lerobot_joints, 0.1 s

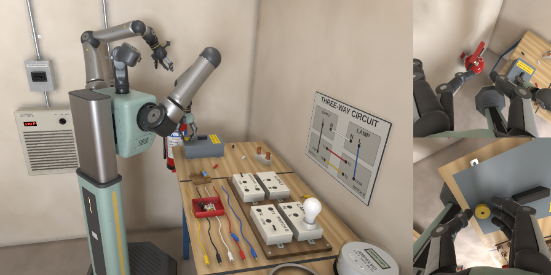R joints 140 15 -126 127 -49 27 -109, 401 -74 104, 1 -4 -100, 57 -82 4, 35, tips 0 -27 145, 23 25 146, 0 26 147, -23 25 147. L joints 166 35 -117 106 -75 35 -118, 503 168 448, 54 -10 -84, -16 -99 1, 27, tips 0 24 145, 23 -102 129, 0 -22 146, -23 -103 129. Torso joints 681. Base. Camera -702 -1111 721, 72 58 -38, 64 -77 2
{"right_j1.pos": 139.6, "right_j2.pos": 15.1, "right_j3.pos": -125.8, "right_j4.pos": 126.6, "right_j5.pos": -48.8, "right_j6.pos": 27.0, "right_j7.pos": -109.1, "right_grip.pos": 28, "right_thumb_x.pos": 0.0, "right_thumb_y.pos": -26.8, "right_thumb_z.pos": 144.9, "right_index_x.pos": 23.0, "right_index_y.pos": 24.6, "right_index_z.pos": 146.1, "right_middle_x.pos": 0.0, "right_middle_y.pos": 26.0, "right_middle_z.pos": 147.2, "right_ring_x.pos": -23.0, "right_ring_y.pos": 25.0, "right_ring_z.pos": 146.7, "left_j1.pos": 166.1, "left_j2.pos": 34.7, "left_j3.pos": -116.8, "left_j4.pos": 105.8, "left_j5.pos": -74.6, "left_j6.pos": 35.4, "left_j7.pos": -118.4, "left_grip.pos": 22, "left_thumb_x.pos": 0.0, "left_thumb_y.pos": 23.5, "left_thumb_z.pos": 144.8, "left_index_x.pos": 23.0, "left_index_y.pos": -101.9, "left_index_z.pos": 129.4, "left_middle_x.pos": 0.0, "left_middle_y.pos": -21.5, "left_middle_z.pos": 146.1, "left_ring_x.pos": -23.0, "left_ring_y.pos": -102.7, "left_ring_z.pos": 129.1, "t1.pos": 680.9, "forward.pos": 0.0, "left.pos": 0.0, "turn_left.pos": 0.0}

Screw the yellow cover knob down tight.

{"right_j1.pos": 141.5, "right_j2.pos": 13.8, "right_j3.pos": -128.4, "right_j4.pos": 127.3, "right_j5.pos": -45.1, "right_j6.pos": 26.7, "right_j7.pos": -138.1, "right_grip.pos": 24, "right_thumb_x.pos": 0.0, "right_thumb_y.pos": -23.8, "right_thumb_z.pos": 144.9, "right_index_x.pos": 23.0, "right_index_y.pos": 22.6, "right_index_z.pos": 146.1, "right_middle_x.pos": 0.0, "right_middle_y.pos": 21.0, "right_middle_z.pos": 146.2, "right_ring_x.pos": -23.0, "right_ring_y.pos": 21.1, "right_ring_z.pos": 146.7, "left_j1.pos": 166.1, "left_j2.pos": 34.9, "left_j3.pos": -116.7, "left_j4.pos": 106.1, "left_j5.pos": -74.5, "left_j6.pos": 35.2, "left_j7.pos": -118.2, "left_grip.pos": 22, "left_thumb_x.pos": 0.0, "left_thumb_y.pos": 23.8, "left_thumb_z.pos": 144.9, "left_index_x.pos": 23.0, "left_index_y.pos": -102.1, "left_index_z.pos": 129.3, "left_middle_x.pos": 0.0, "left_middle_y.pos": -21.6, "left_middle_z.pos": 145.8, "left_ring_x.pos": -23.0, "left_ring_y.pos": -102.1, "left_ring_z.pos": 129.1, "t1.pos": 682.0, "forward.pos": 0.0, "left.pos": 0.0, "turn_left.pos": 0.0}
